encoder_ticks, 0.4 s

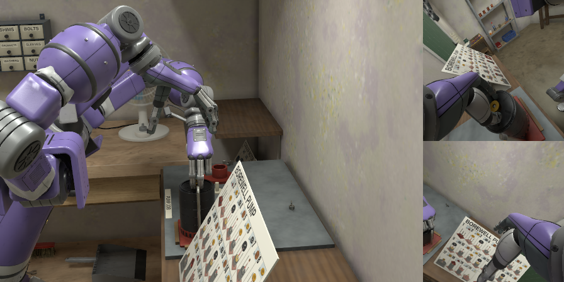R joints 35 121 50 115 117 -88 46, 379 -242 393, 0 0 -100, 100 0 0, 96, tips 15 -12 123, 21 106 124, 4 106 125, -13 107 122. L joints 154 41 -109 116 127 -48 -28, 420 16 163, 0 1 -100, 1 100 1, 29, tips 15 -25 124, 24 -69 125, 7 -69 125, -10 -41 66. Torso joints 306. Base. Camera 344 -1233 707, 9 94 -33, 99 -10 -3
2447,3427,2622,3354,3374,1045,2574,96,15,-12,123,21,106,124,4,106,125,-13,107,122,3801,2517,805,3369,3495,1499,1727,29,15,-25,124,24,-69,125,7,-69,125,-10,-41,66,306,0,0,2048

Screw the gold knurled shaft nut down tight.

2448,3430,2624,3350,3376,1044,2573,96,15,-12,123,21,106,124,4,106,125,-13,107,122,3983,2490,661,3519,3164,1630,2416,29,16,-25,124,24,-69,125,7,-68,125,-10,-41,66,305,0,0,2048
